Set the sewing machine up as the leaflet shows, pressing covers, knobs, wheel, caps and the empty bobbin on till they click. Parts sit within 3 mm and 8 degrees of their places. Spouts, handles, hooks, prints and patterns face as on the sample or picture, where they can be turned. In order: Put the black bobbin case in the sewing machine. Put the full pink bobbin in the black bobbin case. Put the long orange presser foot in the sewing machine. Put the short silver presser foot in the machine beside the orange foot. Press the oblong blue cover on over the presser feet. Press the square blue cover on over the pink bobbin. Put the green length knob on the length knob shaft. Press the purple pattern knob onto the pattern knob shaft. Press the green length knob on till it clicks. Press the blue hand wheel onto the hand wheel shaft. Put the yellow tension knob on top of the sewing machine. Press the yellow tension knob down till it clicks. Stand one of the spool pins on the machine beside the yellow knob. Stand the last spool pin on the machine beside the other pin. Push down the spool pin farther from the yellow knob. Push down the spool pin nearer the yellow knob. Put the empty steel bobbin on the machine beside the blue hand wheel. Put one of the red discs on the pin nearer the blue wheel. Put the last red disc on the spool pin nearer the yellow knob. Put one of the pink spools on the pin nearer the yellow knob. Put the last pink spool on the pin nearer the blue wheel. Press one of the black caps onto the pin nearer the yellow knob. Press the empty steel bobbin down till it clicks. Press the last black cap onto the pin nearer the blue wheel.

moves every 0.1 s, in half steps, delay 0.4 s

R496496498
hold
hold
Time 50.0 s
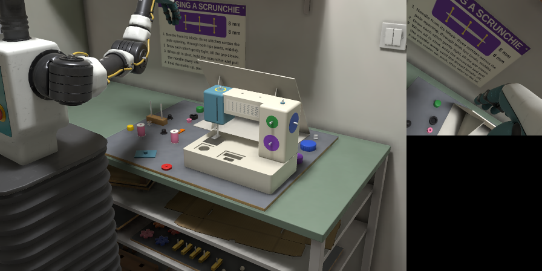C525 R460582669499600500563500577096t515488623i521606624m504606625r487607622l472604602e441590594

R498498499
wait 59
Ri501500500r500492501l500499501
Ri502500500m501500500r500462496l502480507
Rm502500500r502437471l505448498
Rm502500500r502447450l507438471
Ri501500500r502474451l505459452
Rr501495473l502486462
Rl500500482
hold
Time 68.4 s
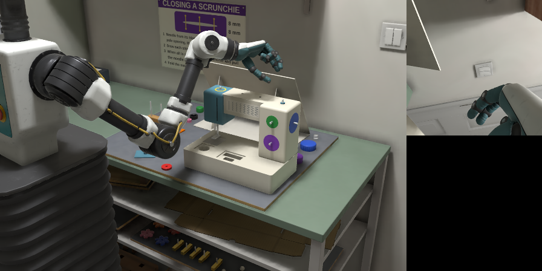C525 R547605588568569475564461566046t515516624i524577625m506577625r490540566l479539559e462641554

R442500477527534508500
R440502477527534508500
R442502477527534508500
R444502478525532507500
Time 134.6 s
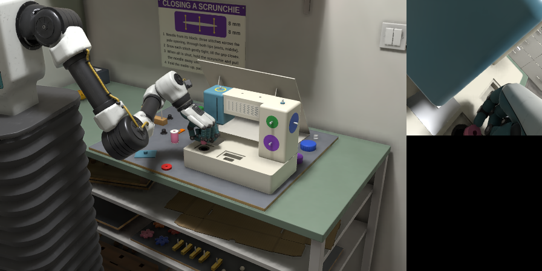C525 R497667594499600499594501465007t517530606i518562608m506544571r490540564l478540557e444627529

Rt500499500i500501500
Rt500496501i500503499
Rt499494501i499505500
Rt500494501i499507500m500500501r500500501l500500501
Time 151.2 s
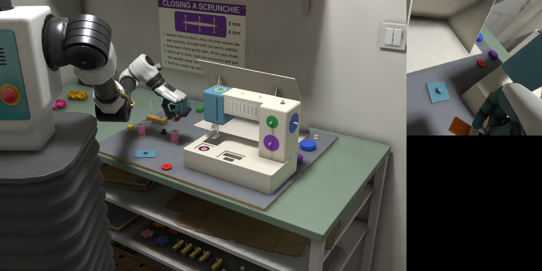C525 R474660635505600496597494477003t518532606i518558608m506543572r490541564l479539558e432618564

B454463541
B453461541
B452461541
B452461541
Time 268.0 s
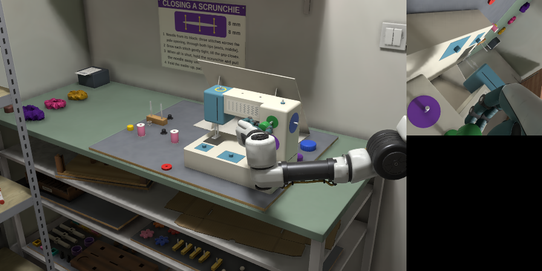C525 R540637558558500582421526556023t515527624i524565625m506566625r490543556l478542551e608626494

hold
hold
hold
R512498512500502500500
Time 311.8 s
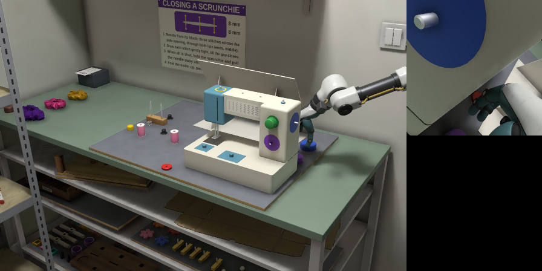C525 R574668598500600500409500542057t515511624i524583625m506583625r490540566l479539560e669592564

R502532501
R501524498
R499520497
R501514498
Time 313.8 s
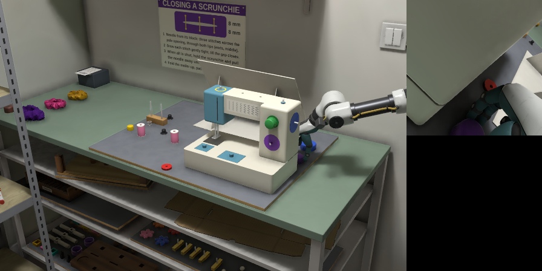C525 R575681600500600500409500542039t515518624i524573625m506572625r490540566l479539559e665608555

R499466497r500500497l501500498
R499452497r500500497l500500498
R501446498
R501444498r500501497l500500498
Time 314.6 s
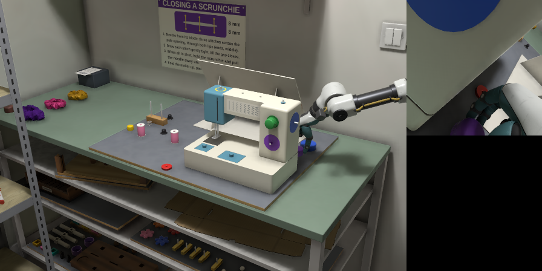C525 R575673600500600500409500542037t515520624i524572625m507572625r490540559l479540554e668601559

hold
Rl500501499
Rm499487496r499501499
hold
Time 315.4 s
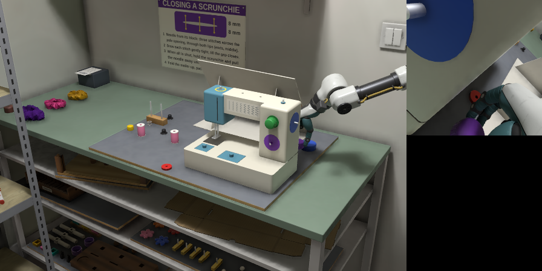C525 R575668600500600500409500542037t516520624i524572625m506571625r490542556l478542551e669592564

R490470511515494496500
R484450521526490492500
R478436527531488490500
R474424532538486489500
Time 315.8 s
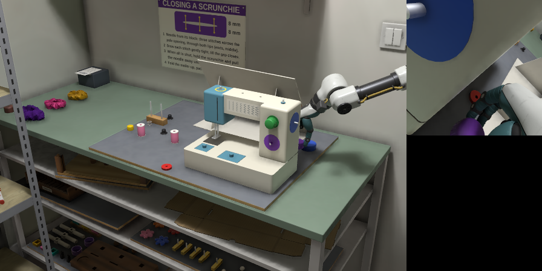C525 R575668600500600500409500542037t516520624i524572625m506571625r490542556l478542551e669592564

R472418531540486490500
R472412531542490491500
R470406530541492493500
R469400528542494495500
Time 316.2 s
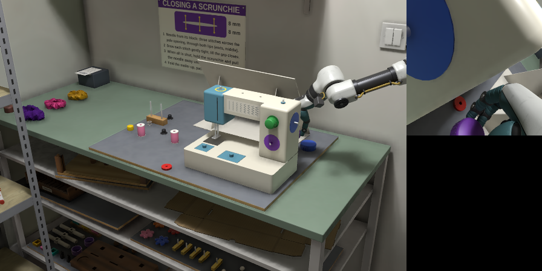C525 R571659605504599517407498536037t516520624i524572625m506571625r490542556l478542551e667589566

R469394523543496498500
R468390516543500502500
R465386508541502506500t502528492r500501500
R461384497539506512500
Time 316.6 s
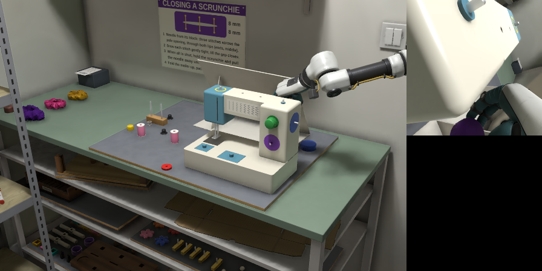C525 R565640613508589546404494528037t516520624i524572625m506571625r490542556l478542551e663586567

R460384486537508515500
R457388473532510522500
R455390464527510523500
R454394452523510526500
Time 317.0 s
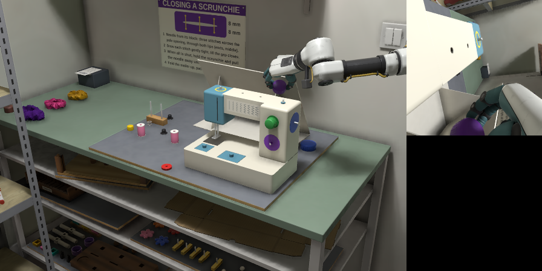C525 R560621617507575565404486526037t516520624i524572625m506571625r490543556l478542551e660589567

R454396443520512527500
R454400434516514527500
R453404430512516526500
R453412421510518522500
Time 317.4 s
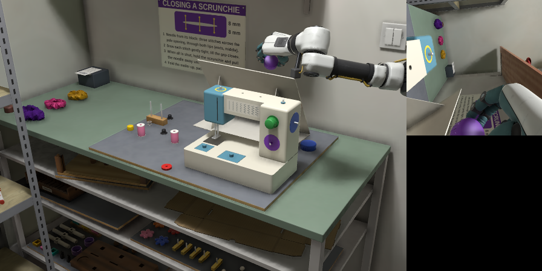C525 R551599613502562578409468528037t515520624i524572625m506571625r490543556l478542551e649602560

R452426414508520515500
R446452404506522501500
R442484402503522484500
R445520410503518470500
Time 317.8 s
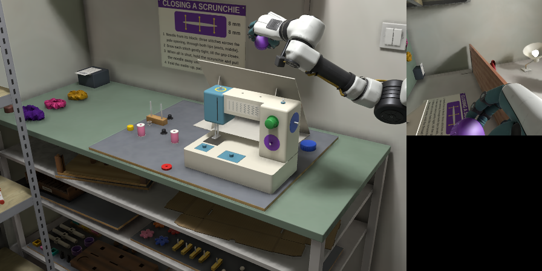C525 R542581601499554584419450532037t515520624i524572625m506571625r490543556l478542551e627613545

R453548425502514463500
R465572444502510459500
R471582453500508458500
R479590459501506456500
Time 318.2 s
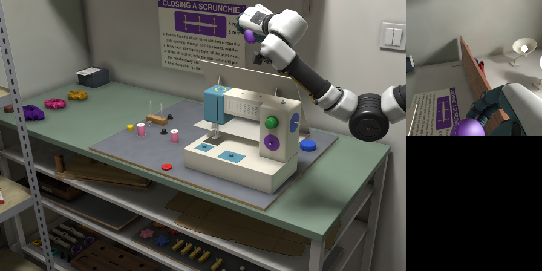C525 R532574584512552585423451541037t515520624i524572625m506571625r490543556l478542551e603614522

R485594462500504458500
R492600465500504458500
R497604468500504458500t501528492
R505606469500502458500
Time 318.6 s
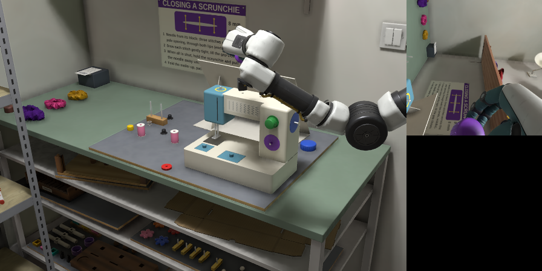C525 R525588573531545584416472546037t515520624i524572625m506571625r490543556l478542551e595613507

R513608473500502458500
R521612474501502456500
R528610478501502456500
R535614477500502458500
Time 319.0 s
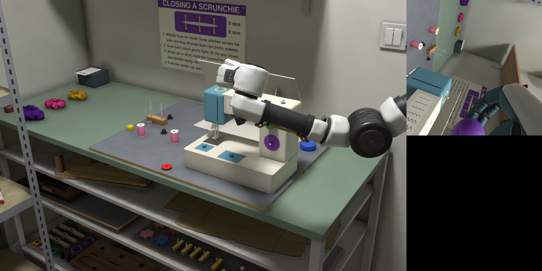C525 R524609566546532583413500549037t514520624i524572625m506572625r490543556l478542551e596615500

R541614477500502458500
R547608480500502458500
R552600483501500461500
R546580486499500469500
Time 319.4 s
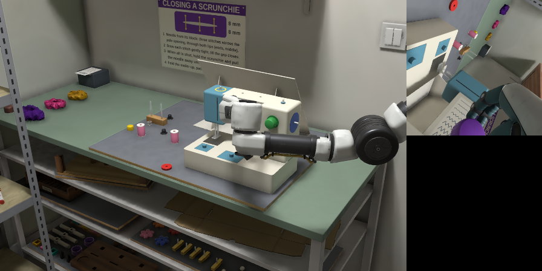C525 R528628562554520582416522550037t514520624i524572625m506572625r490543556l478542551e598618497

R536558490499500478500
R519528493499500488500
Rt504528492
R502498496500500500500
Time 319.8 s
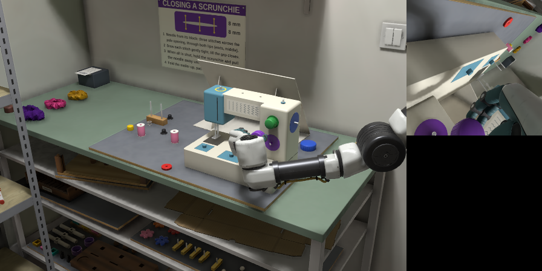C525 R537648559557504582425543550037t514520624i524572625m506572625r490543556l478542551e602621495

hold
hold
hold
hold
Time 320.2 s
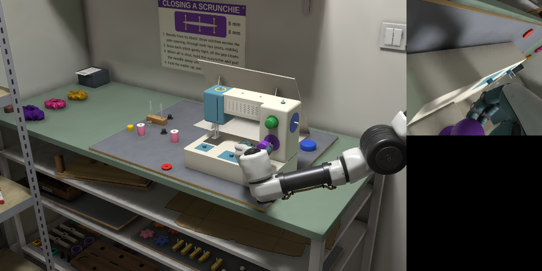C525 R540654558558500582429549550037t514520624i524572625m506572625r490543556l478542551e604623494

hold
hold
R503496499
hold
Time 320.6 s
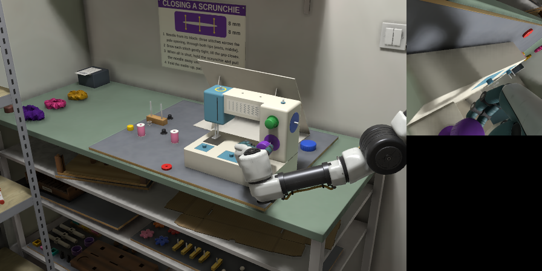C525 R540654558558500582429549550037t515520624i524572625m506571625r490543556l478542551e604623494

hold
hold
hold
hold
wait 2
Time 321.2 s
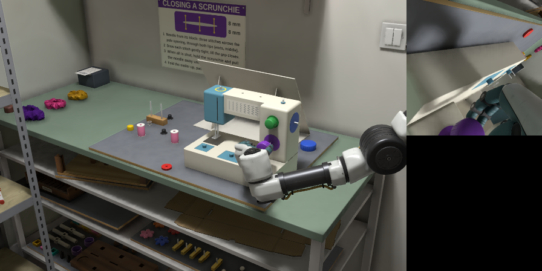C525 R540654558558500582429549550037t515520624i524572625m506571625r490543556l478542551e604623495

hold
hold
hold
hold
hold
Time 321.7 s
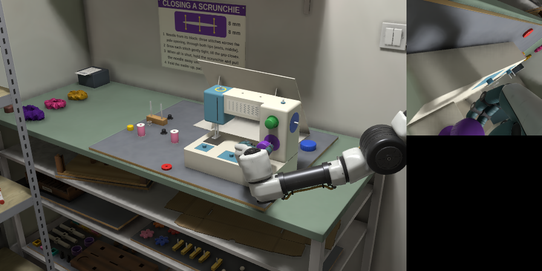C525 R540654558558500582429549550037t515520624i524572625m506571625r490543556l478542551e604623495

hold
hold
hold
hold
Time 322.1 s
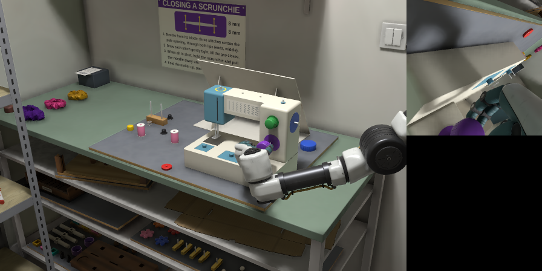C525 R540654558558500582429549550037t515520624i524572625m506571625r490543556l478542551e604623495

hold
hold
hold
hold
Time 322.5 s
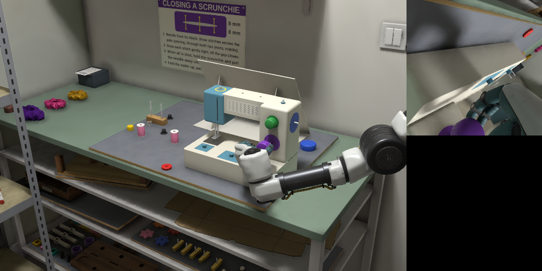C525 R540654558558500582429549550037t515520624i524572625m506571625r490543556l478542551e604623495

hold
hold
hold
hold
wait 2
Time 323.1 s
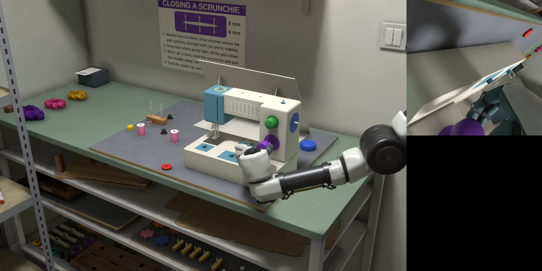C525 R540654558558500582429549550037t515520624i524572625m506571625r490543556l478542551e604623495

hold
hold
R512496512
R523496526t503529492i498483496
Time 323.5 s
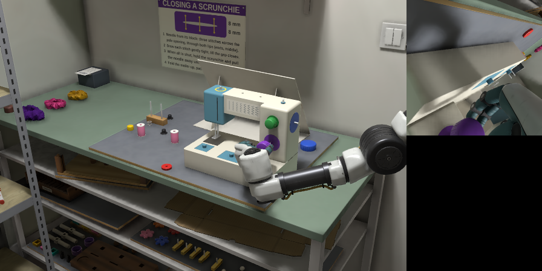C525 R540654558558500582429549550037t515520624i524572625m506571625r490543556l478542551e604623495

R529496533
R524496529
R520494523
R517496521
R518496519
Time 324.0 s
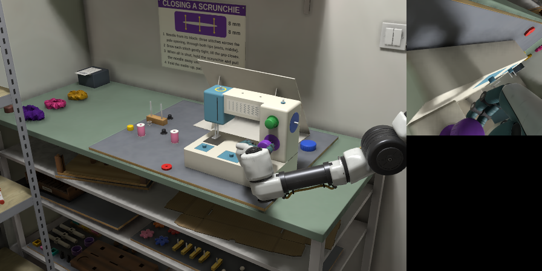C525 R543654561558500582429549550037t515520624i524572625m506571625r490543556l478542551e607625497

R517496517
R515496516
hold
hold
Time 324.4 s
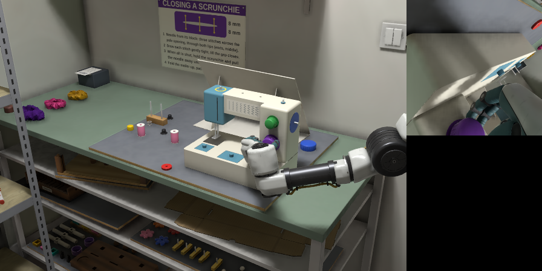C525 R546654566558500582428549550037t515520624i524572625m506571625r490543556l478542551e609627499

R507496508
hold
hold
R505496504
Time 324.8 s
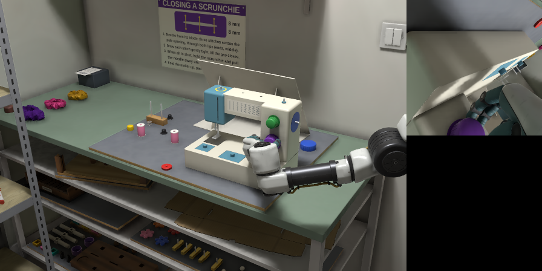C525 R547654567557501582428549550037t515519624i524572625m506571625r490543556l478542551e611627500

R501496498
R499496497
R498496495
hold
hold
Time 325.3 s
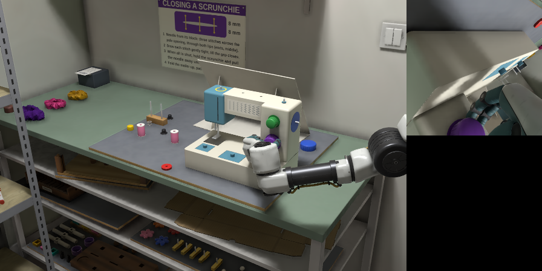C525 R547654567557501582428549550037t515519624i524572625m506571625r490543556l478542551e611627500

hold
R500496496500502500500t503531491
hold
hold
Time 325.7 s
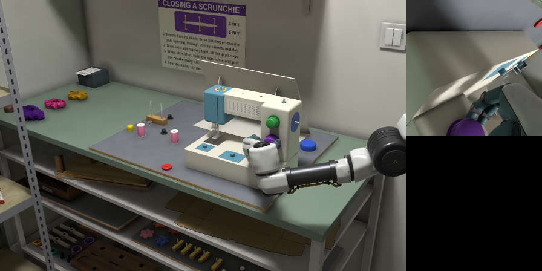C525 R547654567558500582429549550037t515519624i524572625m506571625r490543556l478542551e610627499

hold
hold
hold
Rt502519496i498490498m500492498
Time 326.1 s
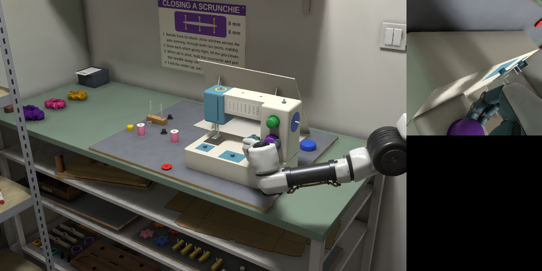C525 R547654567558500581429549551037t515519624i524572625m506571625r490543556l478542551e610627499

Rt500503500i500498500m500499500
Rt500498500i500502500m500502500
Rt500497500i500504500m500504500
Rt500493500i500508500m500508500r500499501l500499501
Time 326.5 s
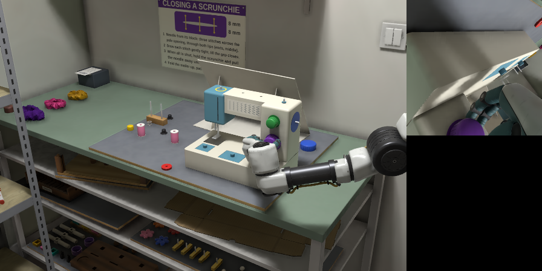C525 R547654567558500581429549551037t515519624i524572625m506571625r490543556l478542551e609627499

Rt500492500i500508500m500509500r500500503l500500503
Rt500496500i500505500m500506500r500498506l500499503
Rr500499503l501497504
R498496495t500501500r500497504l501498505
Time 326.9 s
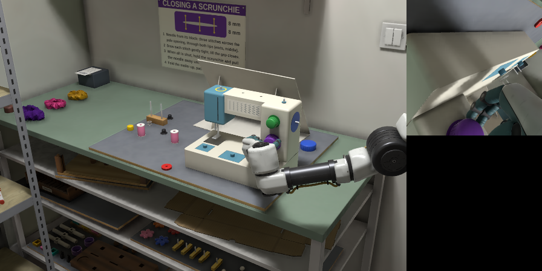C525 R546654567558500581429549551044t515516625i524575625m506574625r490543556l478542551e609627499

R489496482t500501500r500498504l500500503
R480490467t500505500i500495500m500495500r500499505l501500503
R475478460501498498500l501500502
R479458464501496498500t500505500i500495500m500495500
